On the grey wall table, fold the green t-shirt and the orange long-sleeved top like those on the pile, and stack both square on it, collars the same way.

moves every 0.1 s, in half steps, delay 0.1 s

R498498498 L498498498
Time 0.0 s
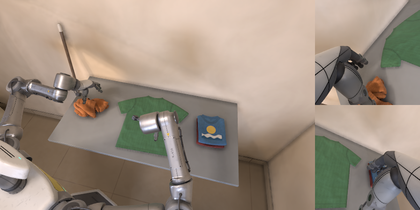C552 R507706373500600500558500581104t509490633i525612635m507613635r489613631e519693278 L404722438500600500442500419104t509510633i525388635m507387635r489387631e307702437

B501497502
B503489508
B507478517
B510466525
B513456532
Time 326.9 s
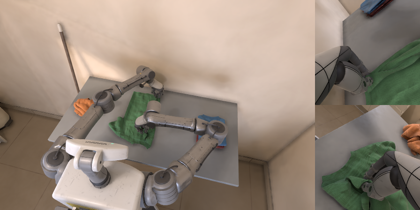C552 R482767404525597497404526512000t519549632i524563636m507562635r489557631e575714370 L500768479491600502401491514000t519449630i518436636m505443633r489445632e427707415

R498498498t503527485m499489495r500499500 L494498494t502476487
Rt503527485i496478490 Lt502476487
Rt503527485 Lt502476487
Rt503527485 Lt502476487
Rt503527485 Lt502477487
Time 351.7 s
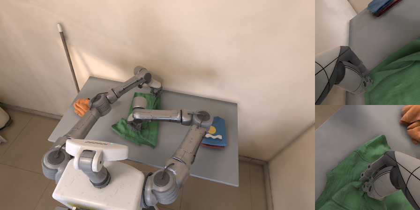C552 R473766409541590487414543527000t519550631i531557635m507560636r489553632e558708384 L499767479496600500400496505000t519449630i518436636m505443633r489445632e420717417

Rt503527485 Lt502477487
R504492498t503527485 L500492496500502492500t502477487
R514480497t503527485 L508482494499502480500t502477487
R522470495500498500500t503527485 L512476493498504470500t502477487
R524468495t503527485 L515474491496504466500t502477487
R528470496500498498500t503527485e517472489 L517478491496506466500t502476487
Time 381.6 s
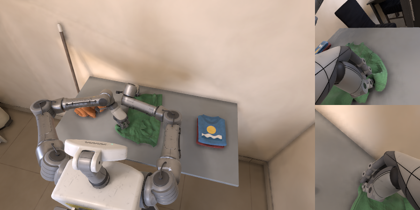C552 R459773483500600504513496599000t519549631i528560635m507561634r489558632e523724395 L444773418503600498423504564000t518453631i525438635m507440634r489442632e344717407

Rt502524487m499490496 Lt503474487m499508497
Rt502524487r500499500 Lt503473487r500502500
Rt502524487i493482492 Lt503473487
Rt502524487i493481492 Lt503473486i493519492m500509496
Rt502524487 Lt503473486r500501500
Rt502524488 L500506498t503472486i493520491
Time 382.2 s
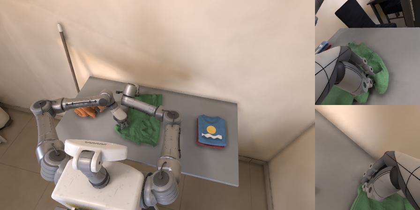C552 R458773482500600504513496599000t519550630i523562635m506559634r489556632e522724395 L444773418503600498423504564000t518453632i527439635m507441634r489444632e344717407

Rt502524487i498478490 Lt503472486i495521491m499509496
R506508498t502524487 Lt503472485i498523490
Rt502524487r500499500 Lt503471485
Rt502524487 Lt503471485
Rt502524487 Lt503471485
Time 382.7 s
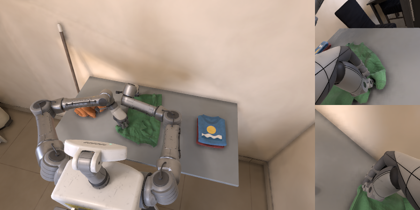C552 R458773482500600504513496599000t519550630i519563636m506559634r489556632e522724395 L444772418503600498423504564000t518453632i519438636m506442634r489445632e344717407

R506504498t502524487 L500504498500498502500t503471485
R508492502499500510500t502524487 L496486502502494504500t503471485
R510476507501500522500t502524487 L492466504506492506500t503471485
R514464507502500526500t502524487 L502450500508486506500t503471485r500501500
R520464501503500524500t502524487 L514446495506482506500t503471485
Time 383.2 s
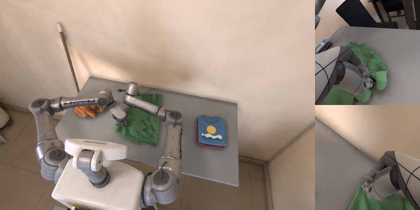C552 R459770484491599504513497599000t519550630i519563636m505558634r489555632e526724394 L443768419500600500420500560000t518453632i519437636m506442634r489445632e343714407

R520466499503498522500t502524487 L520450493504482506500t503471485
R522470499503498522500t502524487 L524452495504482508500t503471485
R528474498503500522500t502524487 L534458494506480508500t503471485
R534476496505500522500t502524487 L543462492506476508500t503471485
R536476496505500524500t502524487 L547462491505476510500t503471485
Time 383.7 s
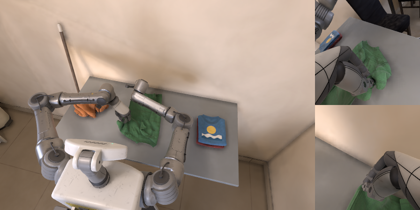C552 R464762484471595507513497599000t519550630i519563636m505558634r489555632e536726391 L449756418493600503411492545000t518453632i519437636m506442634r489446632e346706409

R536478496503500524500t502524487 L549464491505476510500t503471485
R536486494503498524500t502524487e541512480 L553476489503476510500t503471485i502524490e555472523
R536492494503498522500t502524487 L555486491503476510500t503471485
R538496494503500522500t502524487 L557490491503476512500t503471485
R534496494503500520500t502524487 L555492491503476512500t503471484i500525489m500509496
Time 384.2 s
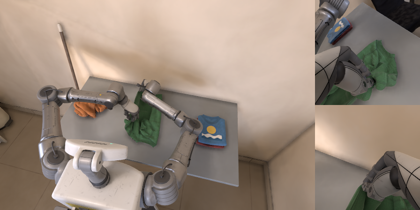C552 R473758484452587509513497599000t519550630i519563636m505558634r489555632e549730385 L462750417482598504405481524000t518453632i521437636m506442634r489446632e359698415

R532502494503500518500t502524487 L555500491503478510500t503471484
R530506496503500518500t502524487 L553512491503478510500t503471484
R528510494503498518500t502524487 L553516491503476510500t503471484r500501500
R528512494503500516500t502524487 L550518493501476512500t503471484
R526512494501500514500t502524487 L545522493501478510500t503471484
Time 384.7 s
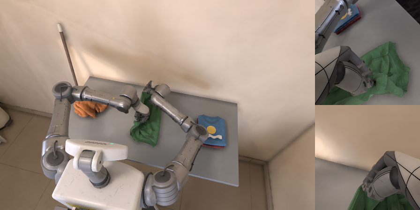C552 R481759483437577510513497599000t519550630i519563636m505558634r489555632e556736378 L476752415471596500404471502000t518453632i524438636m507442634r489446632e377696420

R520514495501500510500t502524487 L539526492502482508500t503471484
R518514497501500510500t502524487 L534530494500482508500t503471484
R518514495502500508500t502524487 L532530496500482508500t503471484
R516514495502500506500t502524487 L528530496500484508500t503471484
R512514497t502524487 L524528495500486508500t503471484
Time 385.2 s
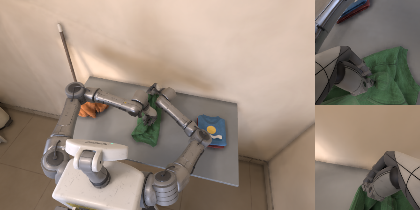C552 R487763482430571511513497599000t519550630i519563636m505558634r489555632e561741373 L486760414462592493409461485000t518453632i524438636m507442634r489446632e394699422

R508512496500500502500t502524487 L520528495500486506500t503471484
R508512496500500502500t502524487 L518526497500486506500t503471484
Rt502524487 L510518497t503470484
Rt502524487 Lt503470484
R498498498t502524487 Lt503470484
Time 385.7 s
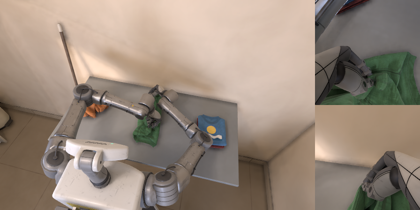C552 R489766482429570511513497599000t519550630i519563636m505558634r489555632e562742371 L490765413458590489413457477000t518453632i524438636m507442634r489446632e401701421

Rt502524487 Lt503470484
Rt502524487 Lt503470484
Rt502524487 Lt503470484
R496498498t502524487 L498498500500498500500t503470484
Rt502524487 L496498500t503470484
Rt502524487 Lt503470484
R496498500t502524487 Lt503470484
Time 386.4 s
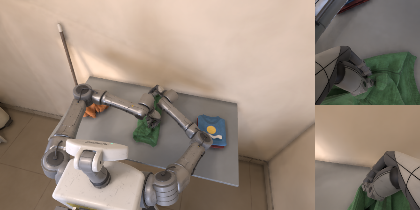C552 R488766482429570511513497599000t519550630i519563636m505558634r489555632e562742371 L490765413459590489413457477000t518453632i524438636m507442634r489446632e400701421

Rt502524487 Lt503470484
R498498498t502524487 Lt503470484
Rt502524487 Lt503470484
Rt502524487 Lt503470484
Rt502524487 Lt503470484
Rt502524487e500490506 Lt503470484
Rt502524487e512466509 Lt503470484
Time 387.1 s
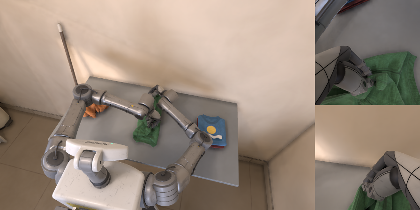C552 R488766482429570511513497599000t519550630i519563636m505558634r489555632e562742372 L490765413459590489413457477000t518453632i524438636m507442634r489446632e400701421

Rt502524487e519442513 Lt503470484
R498496498t502524487e519432515 Lt503470484
Rt502524487e515430517 Lt503470484
R498498498t502524487e509434517 Lt503470484
Rt502524487e503436518 Lt503470484
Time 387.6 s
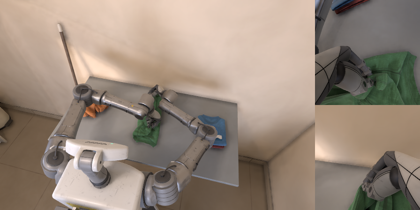C552 R488766482429570511513497599000t519550630i519563636m505558634r489555632e566729374 L490765413459590489413457477000t518453632i524438636m507442634r489446632e400701421

Rt502524487e499442516 Lt503470484
Rt502524487 Lt503470484
Rt502524487e496482508 Lt503470484
Rt502524487 Lt503470484
Rt502524487 Lt503470484
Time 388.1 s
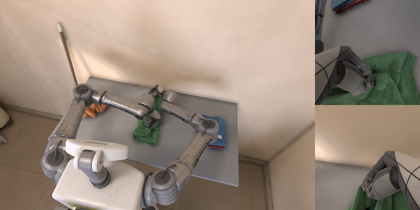C552 R488766482429570511513497599000t519550630i519563636m505558634r489555632e568718376 L490765413459590489413457477000t518453632i524438636m507442634r489446632e400701421

Rt502524487 Lt503470484
R496496498500500502500t502524487 Lt503470484
R492490500502500506500t502524487 Lt503470484
R488484501501500510500t502524487 Lt503470484
R486480503501500514500t502524487 Lt503471484
R484480503503500516500t502524487 Lt503471484
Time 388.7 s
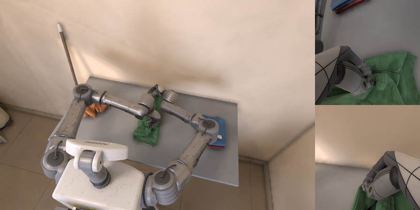C552 R487764482426566512513497599000t519550630i519563636m505558634r489555632e567719376 L490765413459590489413457477000t518453632i524438636m507442634r489446632e400701421

R482484503503500516500t502524487 Lt503470484
R480490501501500518500t502524487 Lt503470484
R478490501499500520500t502524487 Lt503470484
R478490501499500520500t502524487 Lt503470484
R478490501499500518500t502524487 Lt503470484
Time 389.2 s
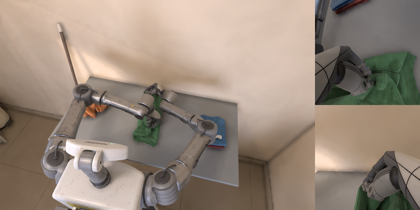C552 R482760483417554512513499599000t519550630i519563636m505558634r489555632e566722376 L490765413459590489413457477000t518453632i524438636m507442634r489446632e400701421

R480492501501500518500t502524487 Lt503470484
R484494499501500518500t502524487 Lt503470484
R488498499503500516500t502524487 Lt503470484
R490498497503500516500t502524487 Lt503470484
R490498497503500516500t502524487 Lt503470484
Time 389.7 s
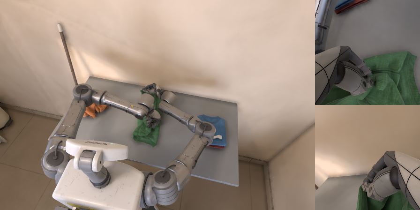C552 R478759484408538512513500599000t519550630i519563636m505558634r489555632e564728376 L490765413459590489413457477000t518453632i524438636m507442634r489446632e400701421

R492498500503500516500t502524487 Lt503470484
R492502498501500516500t502524487 Lt503470484
R494502498501500514500t502524487 Lt503470484
R498504498501502514500t502524487 Lt503470484
R502504496503502514500t502524487 Lt503470484
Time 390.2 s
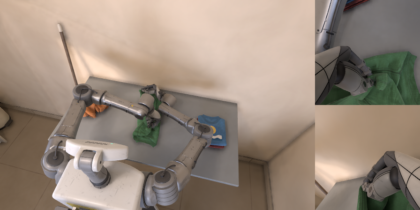C552 R476758484404525512512501599000t519550630i519563636m505558634r489555632e563732376 L490765413459590489413457477000t518453632i524438636m507442634r489446632e400701421

R502504496503500512500t502524487 Lt503470484
R500502496502500508500t502524487 Lt503470484
Rt502524487 Lt503470484
Rt502524487 Lt503470484
Rt502524487 Lt503470484
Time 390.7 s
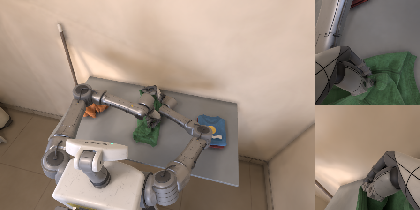C552 R477759484402517513513500599000t519550630i519563636m505558634r489555632e562733376 L490765413459590489413457477000t518453632i524438636m507442634r489446632e400701421

R500498498t502524487 Lt503470484
R508498498500500502500t502524487 Lt503470484
R516498497t502523488 L500500500t503471485i497524490
R518498497502500504500t501514494i503482493m500496499r500503500 L502502500500500498500t502481491i498517493m499504497r500497500
R518500499502500504500t499499501i504491497m501502501r500506500 L506502500502500494500t500496498i500508497m500500499r500495500
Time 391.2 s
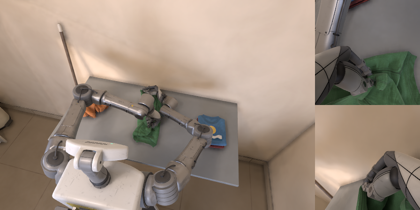C552 R480759484402516512513501599000t519550630i519563636m505558634r489555632e563730376 L490766414459590489413457477000t518453632i524438636m507442634r489446632e400702421

R516500501t497485503i505502499m501508501r500508499 L510502501503500490500t498509502i500498499m500493501r500489500
R512498503t498487504i503501500m501505501r500506500 L514500503503500488500t499507502i500501499m501497501r500495499
R512496503t497485503i502507501m501507501r500507500 L520498503505500484500t498511502i500497499m500494501r500494499
R518498499t499495501i501503501m500502501r500504500 L526496508505500482500t498510501i500493500m500494500r500494500
R526498496t499495500i500505500m500505500r500506500 L532496508505500480500t498510500i500490500m500491500r500490500
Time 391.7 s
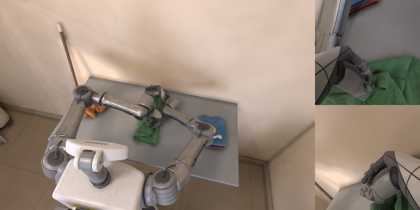C552 R484759485402514512513500599012t516536634i525564635m506565635r489564631e564727377 L494766415467594491409466476007t517461634i525438635m507437635r489438631e399704422

R533494492498500494500t499495500i500507500m500506500r500507500 L534492508505500480500t499509500i500489501m500490500r500489500
R543486490497500486500t499493500i500509500m500508500r500508500 L530478508507496478500i500493500m500493500e494510500
R549476487497500480500m500506500 L519464509507490478500e482500501
R545472483498500472500 L495456514507484480500
R537472482496500468500 L473454516505480484500
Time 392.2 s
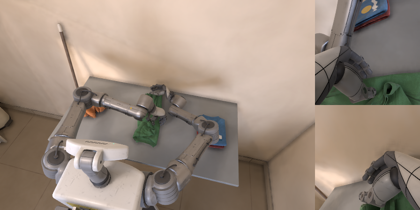C552 R494757484403523513513500599030t515528635i525574635m507574636r489574631e569718374 L503762418484599496406484471031t515473635i525426635m507425635r489425631e398707421

R535470482496500466500 L461452520505476486500
R533472482496498468500t500499500r500501500 L459456522505476488500
R533474484496498470500 L448468529505478490500
R531476486496498472500 L438478534504482494500i500499500
R527480486496496474500 L430484536502482496500
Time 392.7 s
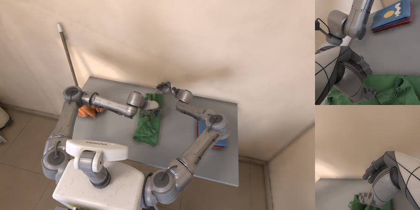C552 R505752480414549511513500599032t515527634i525575636m507575635r489576631e575698371 L494751424497600499412497453032t515473635i525425635m507425635r489424631e384705421

R527480484498496474500i500501500m500501500 L428484534502482496500t500501499m500499500
R529480484498496472500 L428484534502482496500
R529480484496496472500t500499500 L430484534502482498500t500501500r500499500
R527478486496498474500 L432482536504484498500
R527480486498498474500 L432484536504482496500e443488483
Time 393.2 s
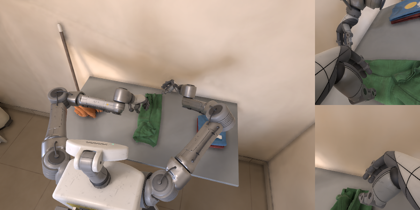C552 R515747476430571507510500599034t514526634i525576636m507576635r489576631e570673370 L474747434501600501422502438034t514474634i525424635m507424635r489424631e363705417

R527486486498496470500 L432488536502482498500
R525490487496496468500 L432494536502480498500
R523492487496496468500 L432496536502480498500
R523490487498496468500 L432496536502480498500
R521490487498496470500e470466506 L436494534502480498500
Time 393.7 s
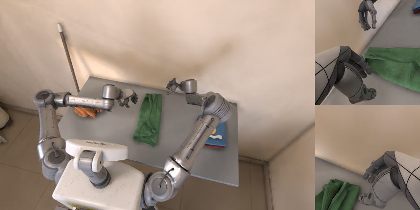C552 R523745473451587504508500600034t514526634i525576636m507576635r489576631e561657370 L456745444504600504434505425034t514475634i525424635m507424635r489423631e348703410

R521492489498496472500e486486505 L442494531504482500500
R517498491497498482500e494500506 L463496520502488500500
R510500495498500492500e496506506 L486498507
Re498506506
hold
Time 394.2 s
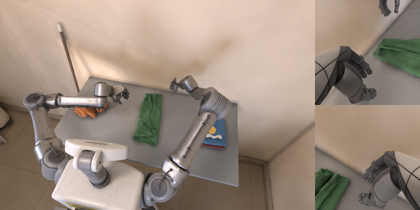C552 R527745472466594502506500600034t514526634i525576636m507576635r489576631e559655370 L446744450504600505442507419034t514475634i525424635m507424635r489423631e342702407

L500498498
hold
R498498498
R492500500502498500500
R482502505506496502500
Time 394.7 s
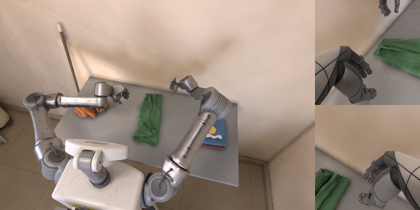C552 R527745472466594502506500600034t514526634i525576636m507576635r489576631e560655370 L446744450504600505442507419034t514475634i525424635m507424635r489423631e342702407

R469504510510496503500
R459506514514496503500
R451506517518494503500
R449504517520496503500
R453502515520498501500e530566506
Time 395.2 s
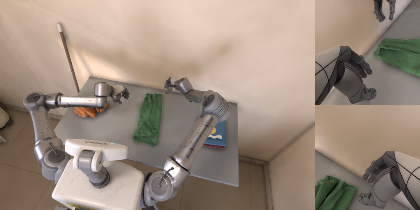C552 R516746477464592512501487599034t514526634i525576636m507576635r489576631e564664372 L446744450504600505442507419034t514475634i525424635m507424635r489423631e342702407

R461498510518502499500e536574502
R474502498512504495500e540580496
R486496493511504491500e539578492
R501498482505504488500e537576488
R510496473499502486500e535572484
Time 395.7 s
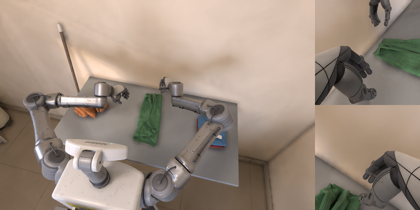C552 R510746477470593523502477597034t514525634i525576636m507576635r489576631e574682369 L446744450504600505442507419034t514475634i525424635m507424635r489423631e342702407

R518496461493498484500e535570478
R525496453489494483500e529566480
R529494448487490483500e530556474
R529492446485488483500e523550477
R527494447487488485500e521540477
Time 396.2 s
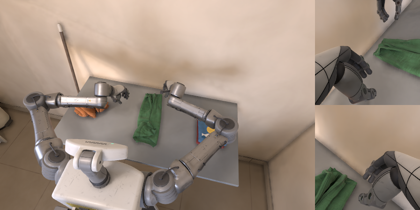C552 R517746466482597514495485599034t514525634i525576636m507576635r489576631e582695364 L446744450504600505442507419034t514475634i525424635m507424635r489423631e342702407

R523492453489488487500e513530483
R518494461491488489500e509522486
R514492473492492492500e504514494
R507494484496496496500e500512500
Re498506504
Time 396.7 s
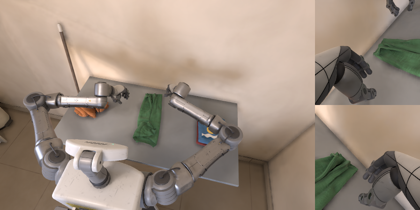C552 R523745456491599504486494599034t514525634i525576636m507576635r489576631e586703358 L446744450504600505442507419034t514475634i525424635m507424635r489423631e342702407

hold
hold
hold
hold
L525502517500488500500t500499500m500501500r500501500
L552506539498478502500i500501500
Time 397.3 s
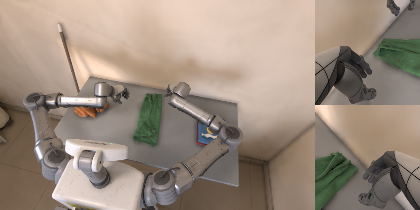C552 R523745456491599504485495599034t514525634i525576636m507576635r489576631e586703358 L447744451504600505443507418034t514475634i525424635m507424635r489423631e345703408

L567508550498472502500t500496499
R502500498 L567506550500472502500t501491498i500504499m500502499r500502500
L565506548500472500500t500499500i500499500m499500500
L563508546500474500500t500498500i500501500m500501500e596506530
L558516541498478500500t499504501i500499501e585510521
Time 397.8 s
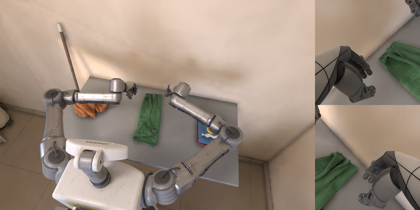C552 R523745456491599504485495599034t514525634i525576636m507576635r489576631e586703358 L463747464501600503465504407027t515469634i525426635m506426635r489426631e368706418

L552524539498482500500t500499500r500501500e581516517
L548532537500482500500t500494499i500503500m500502500e577518513
L548532537500484500500t500501500i500501500m500499500
L550532535500484500500t500497500i500503500m500501500
L546530533498484500500t499504501i500501500
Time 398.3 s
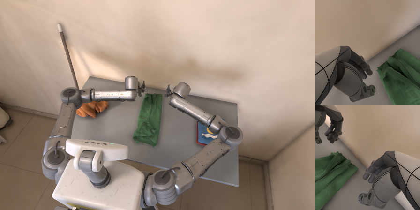C552 R523745456491599504485495599034t514525634i525576636m507576635r489576631e586703358 L475753474500600501479501402024t516467633i525428635m506427635r489427631e384708421

L529518520
Li500499500
Lt500501500
hold
L498502498
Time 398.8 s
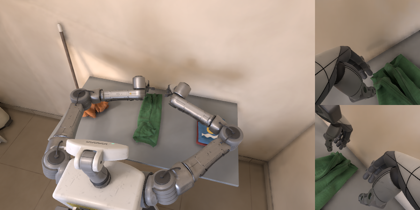C552 R523745456491599504485495599034t514525634i525576636m507576635r489576631e586703358 L482758478500600500486500401027t515471634i525428635m506427635r489427631e393711421

L500522498
L498542498
L498548498
L496538500
L496520500
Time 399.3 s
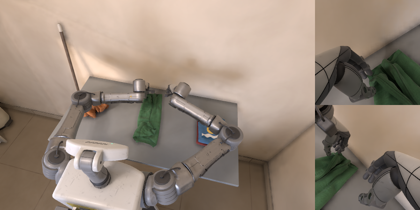C552 R523745456490599504485495599034t514525634i525576636m507576635r489576631e586703358 L482765478500600500486500401027t515471634i525428635m506427635r489427631e394715421

hold
hold
Lt500498500i500502500m500501500r500501500
L498498498t500497499m500500501r500504500
Lt501490498i500505499m500502500r500506500
Lt500499500i500501500m500502500r500502500
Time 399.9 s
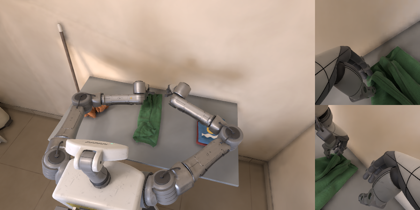C552 R523745456490599504485495599034t514525634i525576636m507576635r489576631e586703358 L482768478500600500486500401024t515469634i525429635m506428636r489429631e394717420

Lt500497499i500502499r500503500
Lt500494499i500504499m500503499r500503500
L498498500t501488497i499507498m500503499
Lt501482494i499510497m500505498
Lt501484494i499510497m500505498r500502500
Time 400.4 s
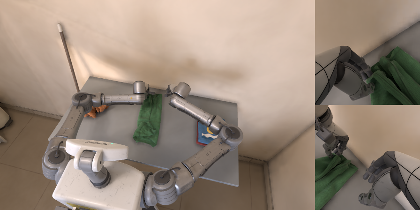C552 R523745456490599504485495599034t514525634i525576636m507576635r489576631e586703358 L482768479500600500486500401007t517458632i524436634m506432634r489434631e394717420

Lt500487495i499509498m500505499r500502500
Lt500487495i499510497m500504499r500502500
L498498500t501483492i498513495m500505499r500502500
Lt501480490i498515494m500505498r500503500
L498498500t501482492i498514495m500504499
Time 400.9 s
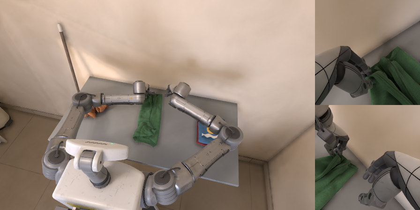C552 R523745456490599504485495599034t514525634i525576636m507576635r489576631e586703358 L482768479500600500486500401000t518453631i525437634m506438633r489437631e394717420

Lt501480490i498516494m500504499r500502500
L498496500t502478489i497518493m500504499r500502500
Lt502477488i497520492m500504499r500502500
L498498500t502477488r500502500
Lt502477488i496521492m500502500r500502500
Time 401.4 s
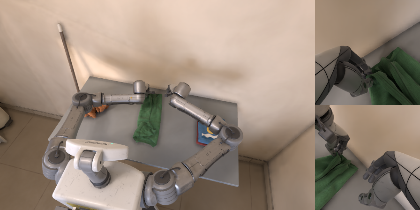C552 R523745456490599504485495599034t514525634i525576636m507576635r489576631e586703358 L482768479500600500486500401000t519451630i526437635m506444631r489440631e394717421

Lt502478489m499502500
Lt502478488m499503499r500502500
Lt502477489i495523491
Lt502478488m500503499r500502500
Lt502477488i496524490
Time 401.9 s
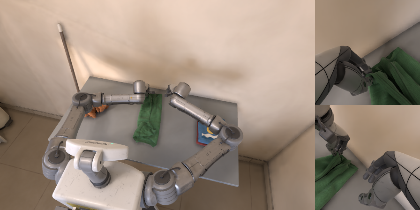C552 R523745456490599504485495599034t514525634i525576636m507576635r489576631e586703358 L482768479500600500486500401000t519448630i525435636m506445632r489443631e394717421

Lt502477487i497526489m500504499
Lt502477487
Lt502477487r500501500
Lt502477487
Lt502477487
L498496500t502477488
L494490502500510500500t502477488
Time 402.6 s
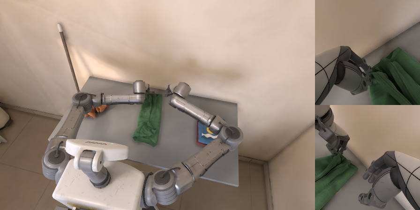C552 R523745456490599504485495599034t514525634i525576636m507576635r489576631e586703358 L482768479500600500486500401000t519447630i527435636m506447631r489445631e394717421

L490484505500522500500t502477488e484484503
L486480507500526500500t502477487i494526489m500502499r500501500
L486478507500526498500t502477487
L488480507500528498500t502477487i494527489
L488480507500528500500t502477487
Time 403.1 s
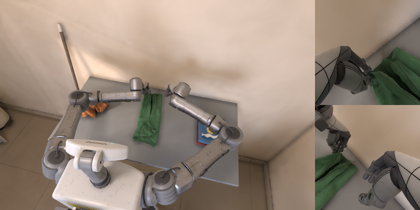C552 R523745456490599504485495599034t514525634i525576636m507576635r489576631e586703358 L480764481500600500469500405000t519447630i526434637m506447632r489446631e389713421

L484482507502528500500t502477487
L482486507502530498500t502477487m500503499
L482488507502530498500t502477487
L482488507502530498500t502477487
L480488507502530498500t502477487r500501500
